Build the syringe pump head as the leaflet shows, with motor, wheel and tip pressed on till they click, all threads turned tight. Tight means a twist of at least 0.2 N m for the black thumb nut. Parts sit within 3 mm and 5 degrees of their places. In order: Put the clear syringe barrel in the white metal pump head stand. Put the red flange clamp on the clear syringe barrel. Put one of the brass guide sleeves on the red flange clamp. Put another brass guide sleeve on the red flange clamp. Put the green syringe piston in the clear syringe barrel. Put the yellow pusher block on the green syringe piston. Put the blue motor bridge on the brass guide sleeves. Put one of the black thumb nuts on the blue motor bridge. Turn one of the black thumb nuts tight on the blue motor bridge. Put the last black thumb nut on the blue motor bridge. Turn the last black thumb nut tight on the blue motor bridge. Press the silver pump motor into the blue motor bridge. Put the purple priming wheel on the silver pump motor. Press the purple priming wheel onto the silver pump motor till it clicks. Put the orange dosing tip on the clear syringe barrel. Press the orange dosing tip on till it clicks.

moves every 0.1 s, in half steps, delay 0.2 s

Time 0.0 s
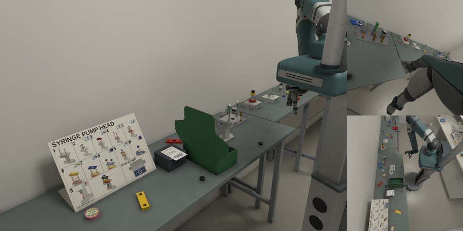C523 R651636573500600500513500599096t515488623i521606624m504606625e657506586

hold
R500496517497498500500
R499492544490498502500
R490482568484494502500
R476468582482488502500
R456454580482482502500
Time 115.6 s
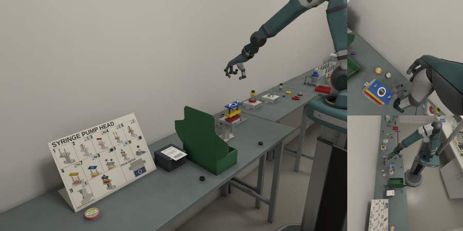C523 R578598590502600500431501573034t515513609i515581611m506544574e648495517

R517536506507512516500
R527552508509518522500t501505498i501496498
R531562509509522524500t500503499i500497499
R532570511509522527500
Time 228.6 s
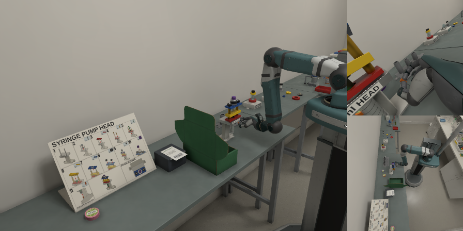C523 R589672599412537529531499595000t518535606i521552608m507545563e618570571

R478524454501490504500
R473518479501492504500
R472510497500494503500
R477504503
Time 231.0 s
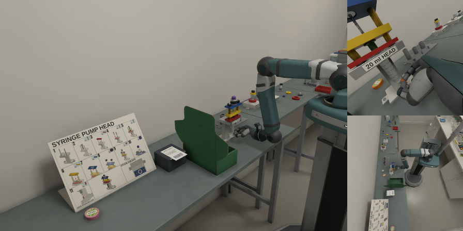C523 R580679590408534520522500598000t519535606i520553608m507545563e611578566

R514500497500502500500t500503499i501497498
R527500495500504500500m500500502
R535494498500506497500m500499503
R534486508500508497500i500497498
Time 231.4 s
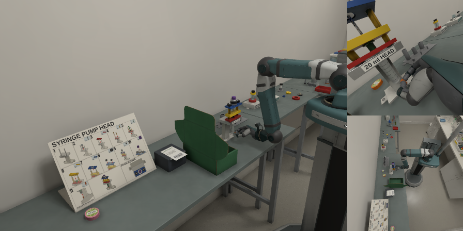C523 R583679589409534522523500597000t519535607i519553608m507545563e612578566

R526474534501510499500
R515468562500512500500
R507470585500512500500
R502474598500512503500
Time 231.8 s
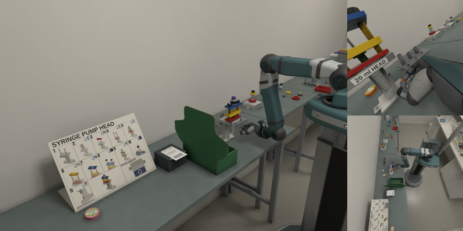C523 R588674596411535528529500596000t519535607i519553608m507544566e617573570

R495476605500512503500
R488476606500510503500i501496498m500500501
R481476605499508501500t499504498i501496497m500501500
R473474602499506501500t499505498i501495497m500501499
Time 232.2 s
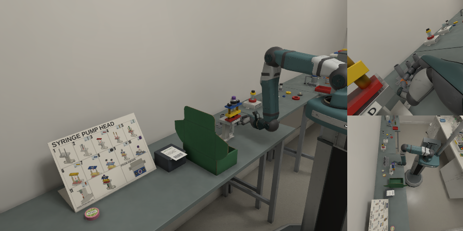C523 R586669617412533535537500593000t519535607i519553608m507544566e622566573

R467476599m500501498
R460480595t500506497i501494496m500500498
R458490585500500497500m500500498
R460502573
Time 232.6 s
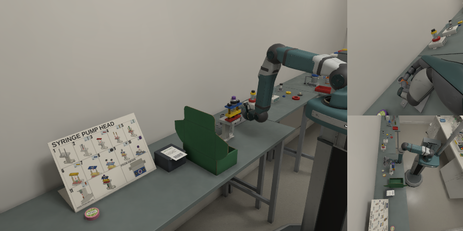C523 R579665638413533537539501592000t518535606i519553608m507545564e624564573

R472518548500500497500
R488528524
R497528509501500499500
R501522501t500504498i501495497
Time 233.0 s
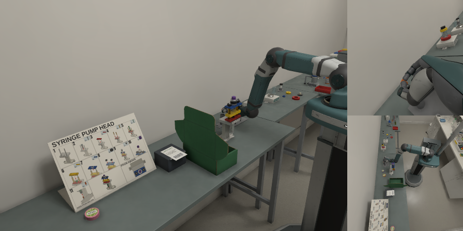C523 R572667649413534536539501592000t518535606i519553608m507545563e623571574

R506514497t500503499i500497498m500500501
R508506497m500500502
R510502496i501497498
R511500494500502500500m500499502
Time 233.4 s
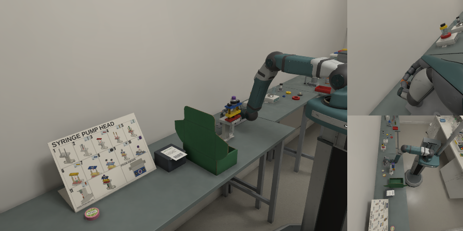C523 R573670649413534536539500592000t518535606i519553608m507545564e624574574

R511500494
R511500494
R511500494
R510500496
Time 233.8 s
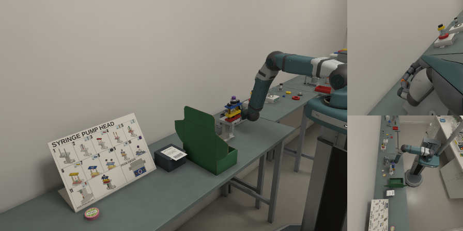C523 R575671648414534537540500592000t518535607i519553608m507544566e624573574

hold
R501500499500500500500m500500501
R501498499t501505497i501496497
Ri501495497m500501499
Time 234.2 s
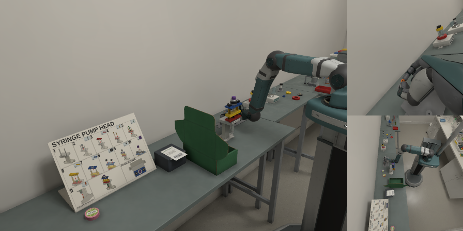C523 R576671647414534538540500592000t518534607i519553609m507544566e625573575

Rt501506497i501494497m500501498
R499500501t500507496i500494496m500500497
R494500503t501507496m500500498
R490500504
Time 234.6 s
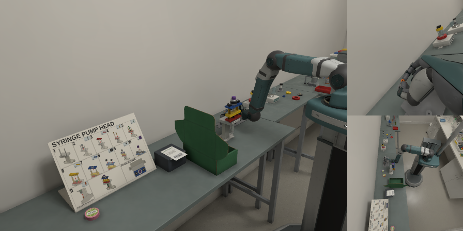C523 R576670648414534538540500592000t518534607i520553609m507545565e625573575

R487498504500498500500m500501499
R489492503
R493486501
R499482501
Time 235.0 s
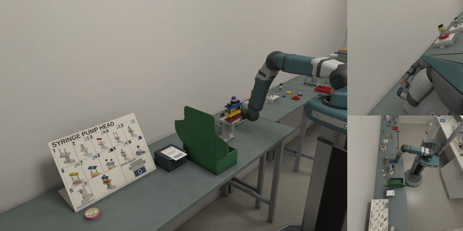C523 R574670648413534537539500592000t518535607i519553608m507545563e624573574

R503482500
R511484494
R520488488500502500500
R528492486500504500500
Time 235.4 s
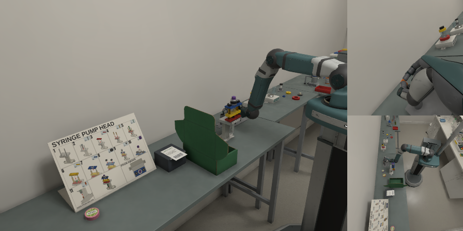C523 R575667648414534537539500592000t518535607i519553608m507545563e624569574

R534500483
R534502483500504500500
R531502486500504500500
R518500490
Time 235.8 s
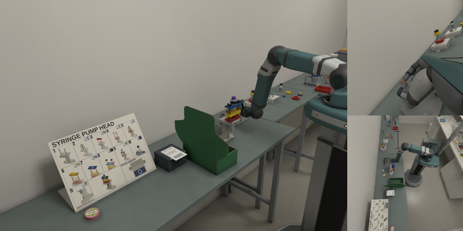C523 R581666645415534539542500591000t518535607i519553608m507545563e626567575

hold
hold
hold
R507504470500498503500
R511506438501498504500
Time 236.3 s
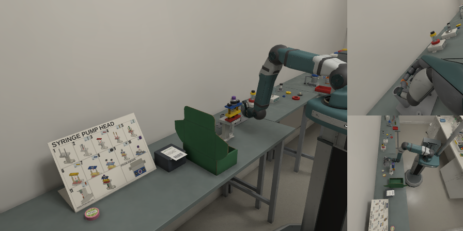C523 R583666644415534540543500590000t518535607i519553608m507545563e627566575

R515510408503496506500
R516512395503494508500
R516516387503494508500
R512516385503492508500
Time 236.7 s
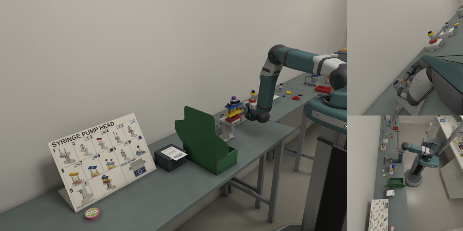C523 R586667630413531539541500591000t518535607i519553608m507545563e625567574

R506522385502490510500
R500528388500490511500
R492542394502488513500
R485552407502486513500
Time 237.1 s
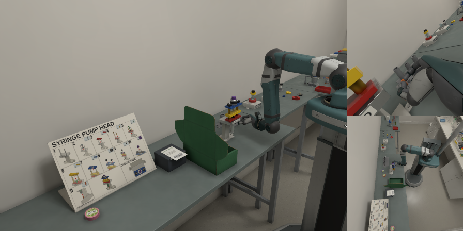C523 R589671606410525535536502593000t518535607i519553608m507545563e619574572

R477550435502488513500
R469538466500490511500
R457522492499492507500
R453508505500492503500
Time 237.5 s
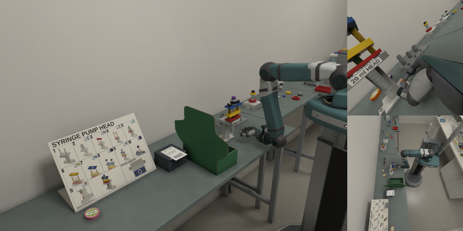C523 R586680590405517527528504596000t518535607i519553608m507545563e613589566

R459502510500494500500
R470502507500496500500
R483500503
hold
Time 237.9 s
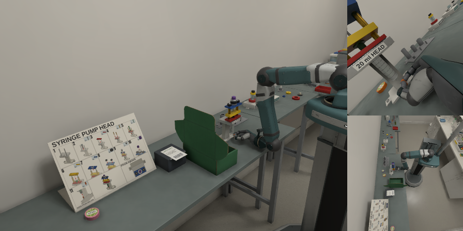C523 R577682590404515522523504597000t518535607i519553608m507545563e610590564

hold
hold
R500498503
R500496503
R499494501
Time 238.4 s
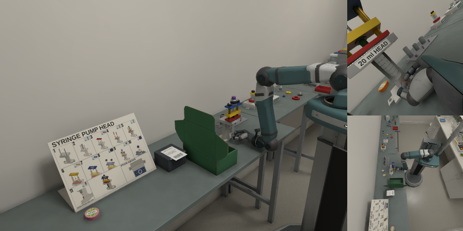C523 R576682591403515521522504597000t518535607i519553608m507545563e610589564

Rt499507496i501494497
R500496500
hold
R500496500
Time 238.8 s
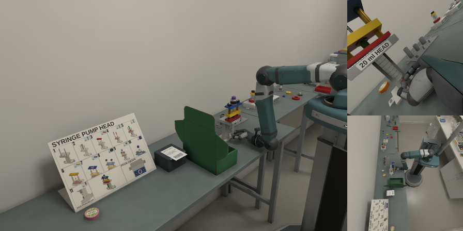C523 R576681591403515521522504597000t517535606i519553608m507545563e610588564

hold
hold
R500498500
hold
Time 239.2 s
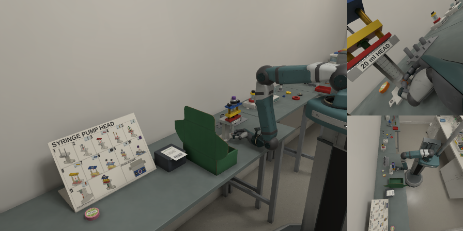C523 R576681591403515521522504597000t517535606i519553609m507545563e610588564

hold
hold
hold
R497500500t502506497
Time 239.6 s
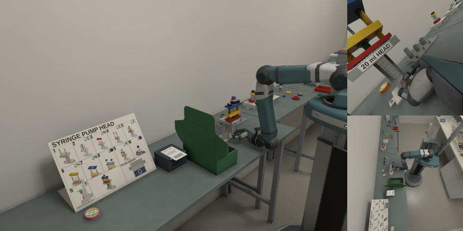C523 R576680591403515522522504597000t517535606i519553609m507545563e610588564

hold
hold
hold
hold
R497500500500500500500
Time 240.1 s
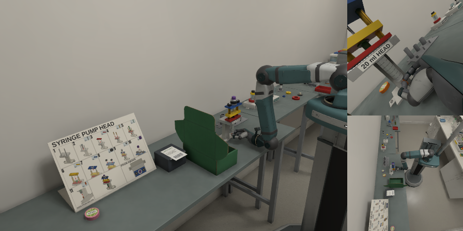C523 R576681591403515521522504597000t517535606i519553609m507545563e610588564

R496500501
hold
R499498501
R499496501
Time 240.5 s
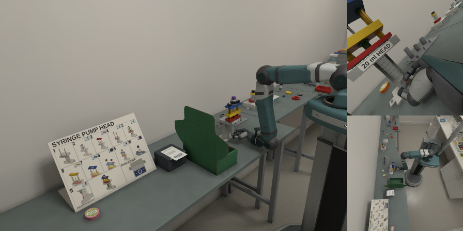C523 R576681591403515521522504597000t517535605i519553609m507545563e610588564

hold
hold
hold
hold
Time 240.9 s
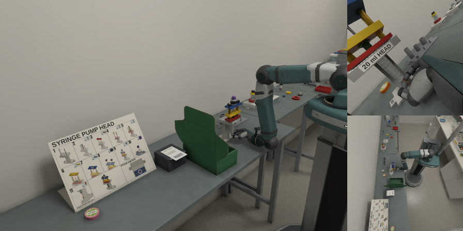C523 R576680591403515521522504597000t517535605i519553609m507545563e610587564

R499498501
R499496501
R499494501
Rt502505499
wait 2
R496498501500500503500
